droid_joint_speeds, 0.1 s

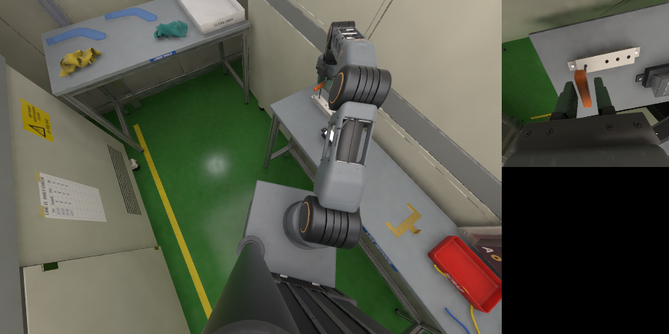R joints -2 56 52 -8 73 51, 668 -5 115, -1 -13 -99, -73 -67 10, 30. Torso joints 516. Base. Camera -5 179 667, 35 8 -93, 22 -98 0

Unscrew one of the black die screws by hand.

[0.03, -0.51, 0.53, -0.03, -0.05, -0.63, 0.68, 0.000, 0.000, 0.000, 0.00]
